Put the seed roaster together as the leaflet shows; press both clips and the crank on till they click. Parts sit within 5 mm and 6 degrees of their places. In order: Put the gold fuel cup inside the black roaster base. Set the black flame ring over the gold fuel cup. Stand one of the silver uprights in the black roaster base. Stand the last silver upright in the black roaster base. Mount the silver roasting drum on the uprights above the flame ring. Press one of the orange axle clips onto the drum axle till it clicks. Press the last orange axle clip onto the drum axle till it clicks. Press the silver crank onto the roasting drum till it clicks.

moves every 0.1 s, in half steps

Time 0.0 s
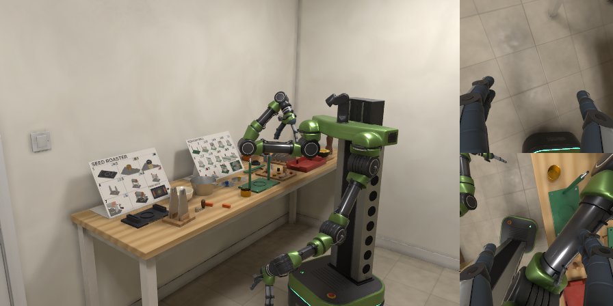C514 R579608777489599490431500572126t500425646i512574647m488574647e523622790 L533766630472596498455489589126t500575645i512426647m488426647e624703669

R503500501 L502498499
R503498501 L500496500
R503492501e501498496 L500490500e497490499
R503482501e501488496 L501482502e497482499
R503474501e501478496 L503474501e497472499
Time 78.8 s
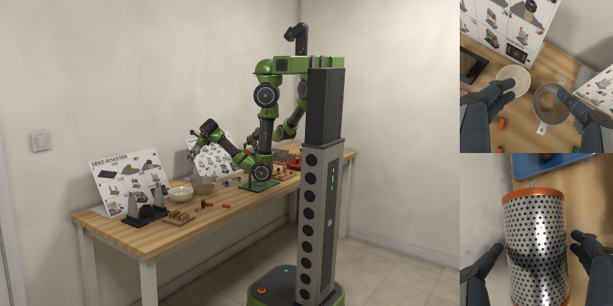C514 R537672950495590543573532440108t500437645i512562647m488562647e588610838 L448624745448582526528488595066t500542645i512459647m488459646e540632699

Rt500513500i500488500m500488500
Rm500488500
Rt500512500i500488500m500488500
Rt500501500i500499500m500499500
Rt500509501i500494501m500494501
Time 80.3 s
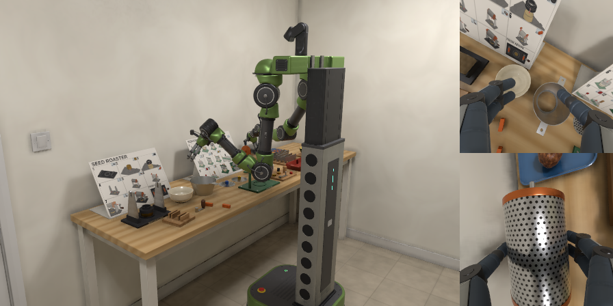C514 R537665950495590543573532440083t500451645i512552647m488551647e589611837 L448624745448582526528488595066t500542645i512459647m488459646e540632699

hold
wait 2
R501474494504496500500 L495482503503502505500
R500452488506490499500 L486462511505502511500
R497422473512482500500 L474432523506504517500
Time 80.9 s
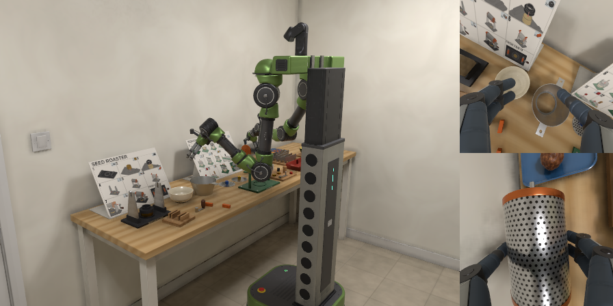C514 R537662950495590544575533442083t500451645i512552647m488551647e589612836 L447622746447580527529487595066t500542645i512459647m488459646e538632699

R496404455514474500500 L466416528507504519500
R495392439518470503500 L468418527507506519500
R495388428520470502500 L475436520508504516500
R495388421520470502500 L486460511506502513500
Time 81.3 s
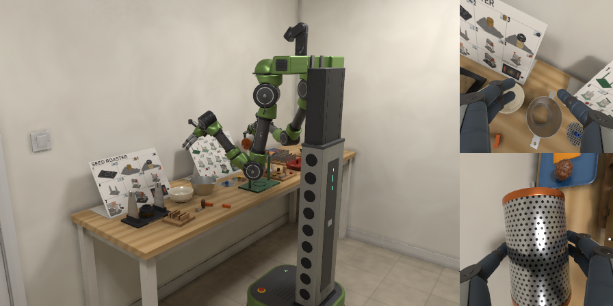C514 R536648943488586550582537456083t500451645i512552647m488551647e594618828 L442610751440574531532487594066t500542645i512459647m488459646e529631702

R495388416518470503500
R496390415518470503500
R498392414520470502500
R498394414521470499500
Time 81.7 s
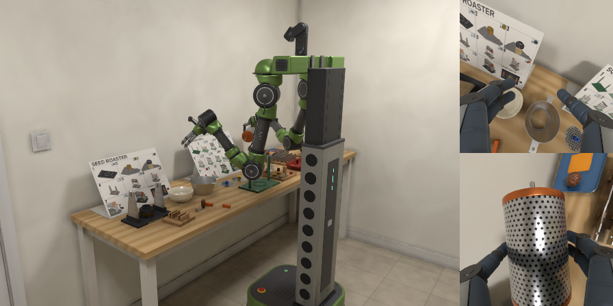C514 R535627928476578557588543478083t500451645i512552647m488551647e597623819 L440606752437571533533487593066t500542645i512459647m488459646e528631702

R499394411522470498500
R500394413523470495500
R501394412525468494500
R501394415522468491500
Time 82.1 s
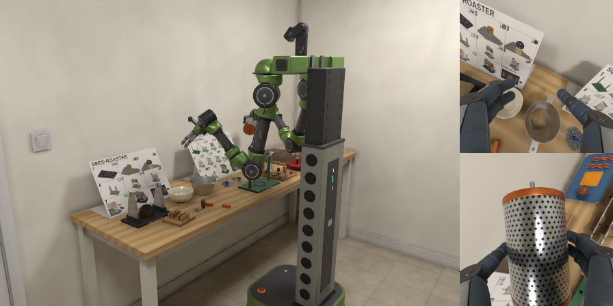C514 R535611915468572562590543497083t500451645i512552647m488551647e599626814 L440606752437571533533487593066t500542645i512459647m488459646e528631702

R502392416522468491500
R501390419523468488500
R501388422522468486500
R500384425524468485500
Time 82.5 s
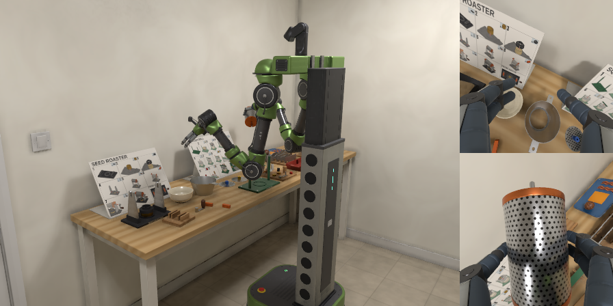C514 R534591900460564565591534522083t500451645i512552647m488551647e598625815 L440606752437571533533487593066t500542645i512459647m488459646e528631702

R499384427523468483500
R499384430523466483500
R497386436523466483500
R498400444521468485500
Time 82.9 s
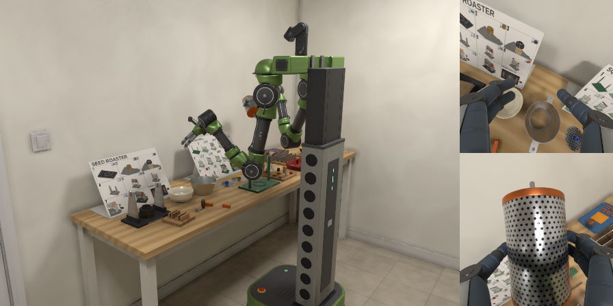C514 R534572888453559565588521543083t500451645i512552647m488551647e593620825 L440606752437571533533487593066t500542645i512459647m488459646e528631702

R498418456518472487500
R499448472
R500472486505490497500
R501490494
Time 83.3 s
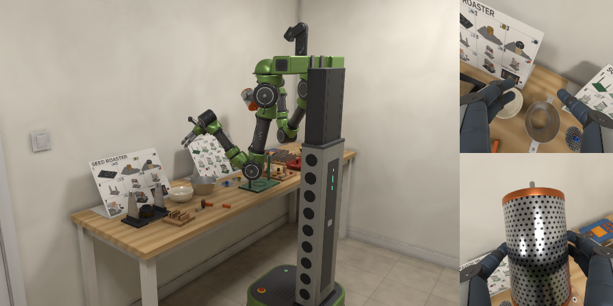C514 R533562882449557564583512555083t500451645i512552647m488551647e589614833 L440606752437571533533487593066t500542645i512459647m488459646e528631702

hold
hold
hold
R501488497e498490501 L502490499e497490502
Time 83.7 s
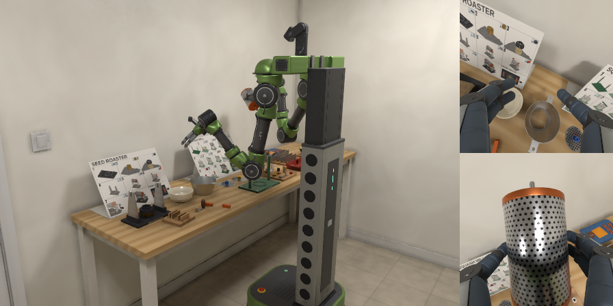C514 R533561882448557564582512556083t500451645i512552647m488551647e589614833 L440606752437571533533487593066t500542645i512459647m488459646e528631702

R501472497e498474501 L502474499e497474502
R502452496e496456505 L502454499e494458501
R502438496e494442509 L502440496e489448502
R502434496e495438510 L502436496e488446503
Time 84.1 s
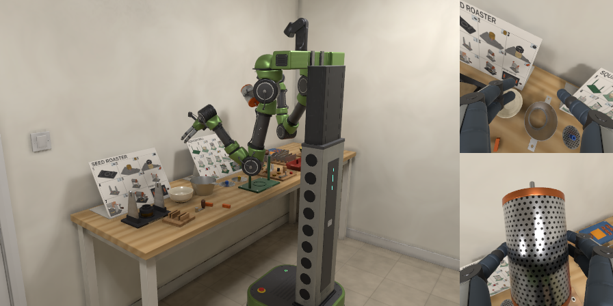C514 R533554882448557564582512556083t500451645i512552647m488551647e588608834 L440599752437571533533487593066t500542645i512459647m488459646e527625702

R503440498e496444505 L502442496e492446503
R503444498e497446502 L501446497e496448500
R503448498e499448498 L501450497e498448501
R502452496e500452496 L502454499e502448499
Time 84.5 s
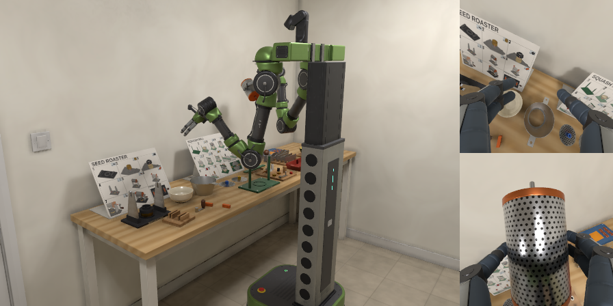C514 R533545883448557564582512556083t500451645i512552647m488551647e588598835 L440589752437571533533487593066t500542645i512459647m488459646e527617702

R502464496e504462488 L502466499e511454498
hold
L502494496
hold
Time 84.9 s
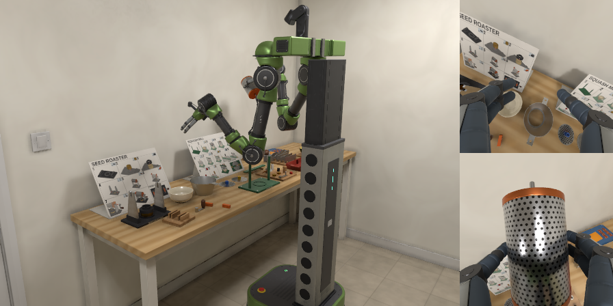C514 R533542882448557564582512556083t500451645i512552647m488551647e589594833 L441587752437571533533487593066t500542645i512459647m488459646e528611702

hold
hold
hold
hold
B500504500
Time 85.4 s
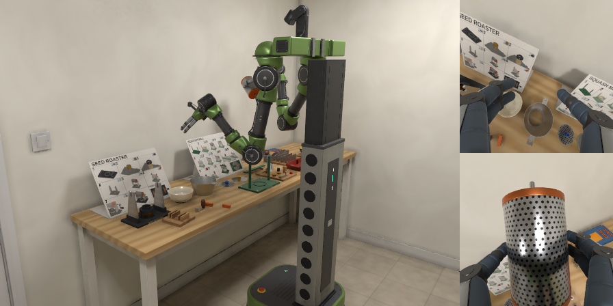C514 R533542882448557564582512556083t500451645i512552647m488551647e589594833 L440587752437571533533487593066t500542645i512459647m488459646e528611702

B500512500
B500522500
B500531501
B500539502
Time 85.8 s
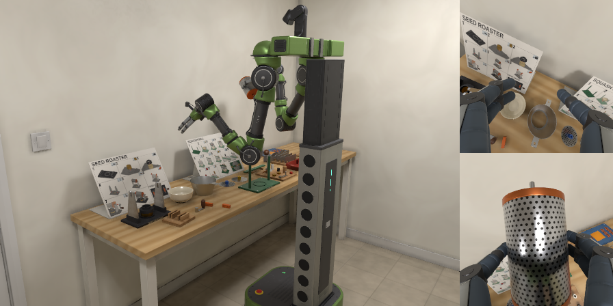C514 R530542879448557563582513556083t500451645i512552647m488551647e583594827 L437586748437570532533487593066t500542645i512459647m488459646e523611696

B500547502
B500554501
B499559501
B499562502
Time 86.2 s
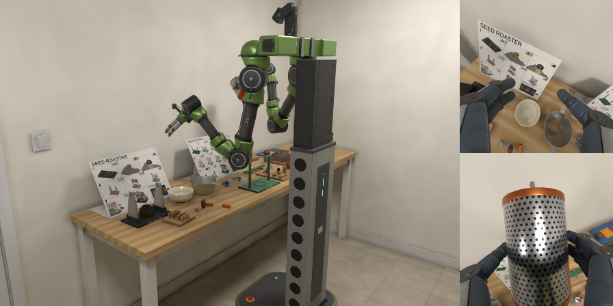C514 R515542861448557563582512556083t500451645i512552647m488551647e569594809 L423587730437571532533487593066t500542645i512459647m488459646e509611678

B500565502
B500567502
B500568502
B500567502
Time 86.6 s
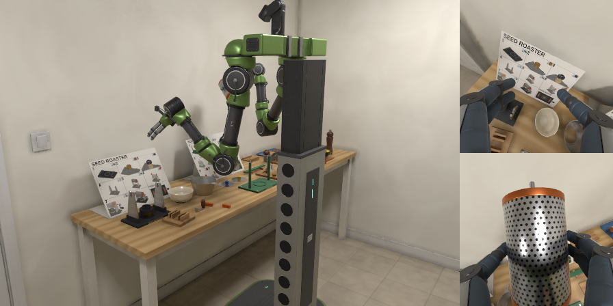C514 R494542836447557563581512557083t500451645i512552647m488551647e550594787 L403587705437571532532487594066t500542645i512459647m488459646e491611656

B500564502
B499560501
B499556501
B500550501
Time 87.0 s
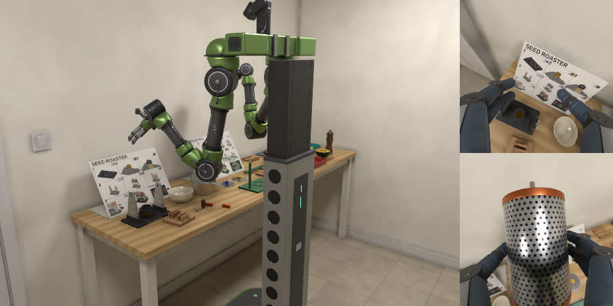C514 R477541815447557563581512557083t500451645i512552647m488551647e533594767 L386587683437571532532486594066t500542645i512459647m488459646e475611635

B500542502
B500534501
B500525501
B500516500
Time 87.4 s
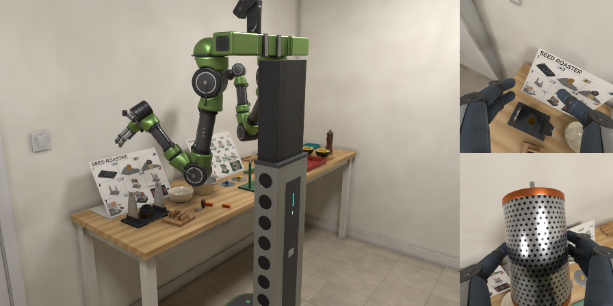C514 R466541802447557563581512557083t500451645i512552647m488551647e523594755 L376587670437571532532486594066t500542645i512459647m488459646e466611623

B500507500
hold
hold
hold
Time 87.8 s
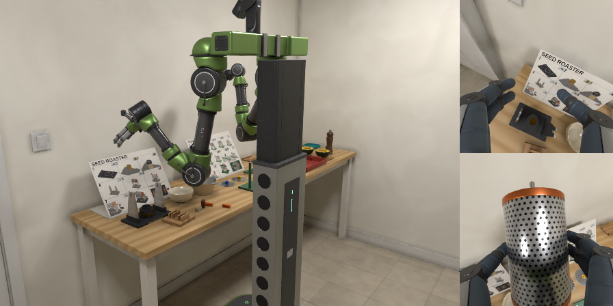C514 R466542802447557563581512557083t500451645i512552647m488551647e522594754 L376586670436571531532487594066t500542645i512459647m488459646e464611621

R500496496
hold
hold
hold
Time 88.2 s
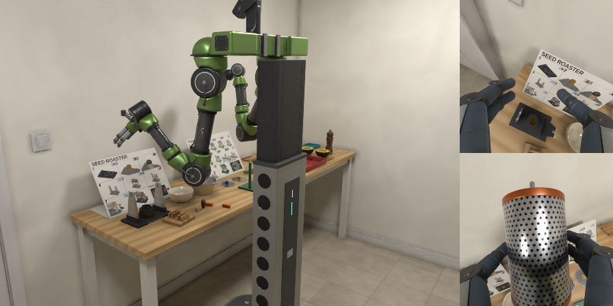C514 R466541802447557563581512557083t500451645i512552647m488551647e522594754 L375587669436571531532487594066t500542645i512459647m488459646e464611621

hold
hold
R491508482
R477520462497498499500
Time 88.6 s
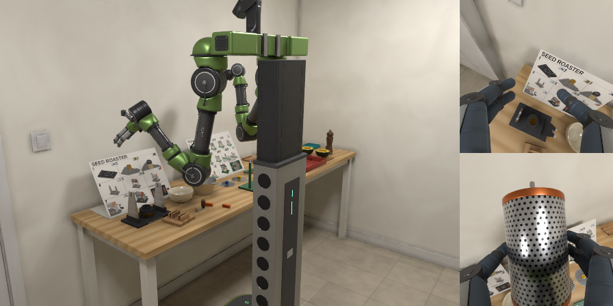C514 R466542802447557563581512557083t500451645i512552647m488551647e522594753 L376586669436571531532487594066t500542645i512459647m488459646e464611621

R459542436
R447556420495498499500
R440570408495498499500
R438574404493498500500
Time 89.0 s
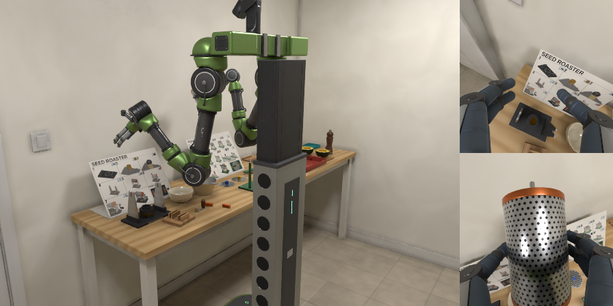C514 R457551790447559560581514558083t500451645i512552647m488551647e521600741 L375587669436571531532487594066t500542645i512459647m488459646e464611621

R437576403493496500500
R435576404
R435576404497494499500
R435576404500490496500
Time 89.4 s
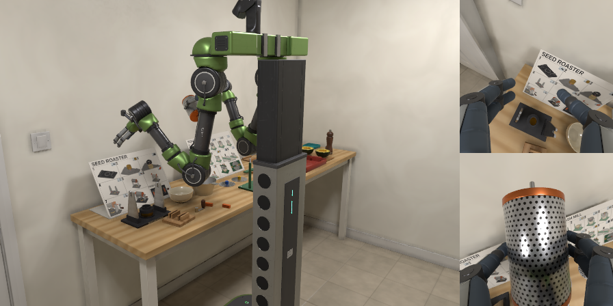C514 R445565774446562557580515559083t500451645i512552647m488551647e524607724 L375587669436571531532487594066t500542645i512459647m488459646e464611621

R436574401503482493500
R438572400508474490500
R438572400513468490500
R439572399516464488500
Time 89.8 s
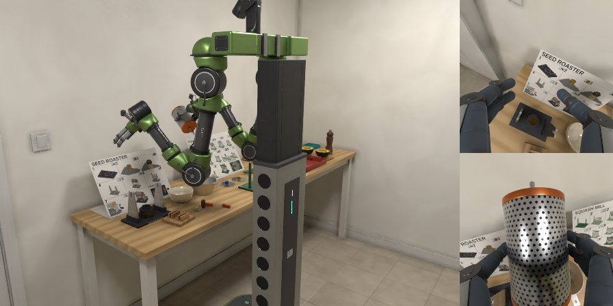C514 R434578757442562553572508569083t500451645i512552647m488551647e529610714 L375587669436571531532487594066t500542645i512459647m488459646e464611621

R438568397519460489500
R440566396522458487500
R441566393524456486500
R444564391526454485500
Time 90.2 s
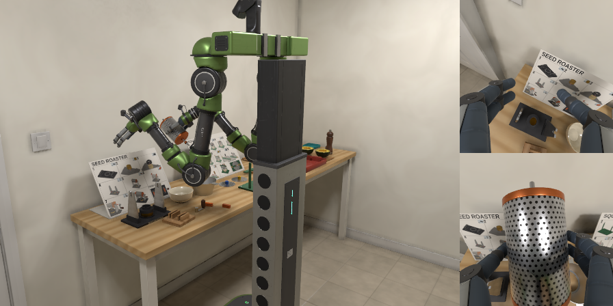C514 R424588741436561547557496582083t500451645i512552647m488551647e531610709 L375587669436571531532487594066t500542645i512459647m488459646e464611621

R446562390527452484500
R448562389530450484500
R449562388534448482500
R453562386535446481500
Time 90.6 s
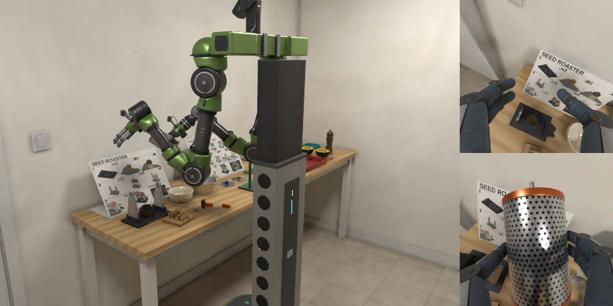C514 R413601720430560538527473592083t500451645i512551647m488551647e529610706 L375587669436571531532487594066t500542645i512459647m488459646e464611621

R454560385537446480500
R457562386539444479500
R460566386539442476500
R464570389541442475500
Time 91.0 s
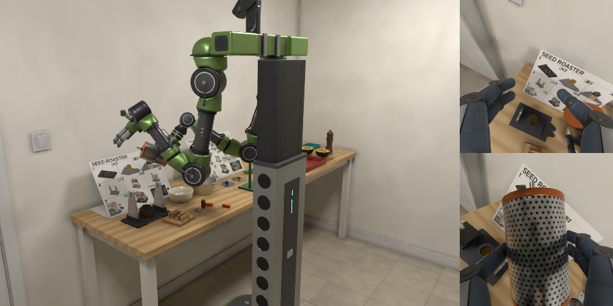C514 R404613700426561529492451587083t500451645i512551647m488551647e522608703 L375587669436571531532487594066t500542645i512459647m488459646e464611621

R467576391543440474500
R472582398545440473500
R477590416542442473500
R484596435538446475500
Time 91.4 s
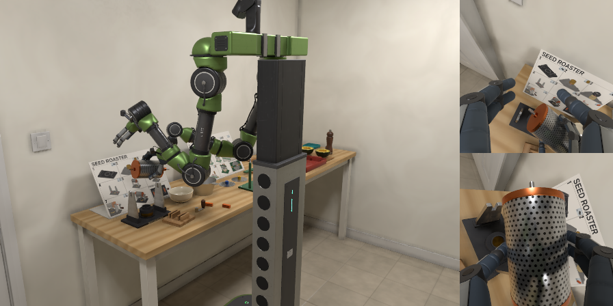C514 R398627683428567520457435562083t500451645i512551647m488551647e512605697 L375587669436571531532487594066t500542645i512459647m488459646e464611621

R492586460525460480500
R500568481514476489500
R504540495506490494500
hold
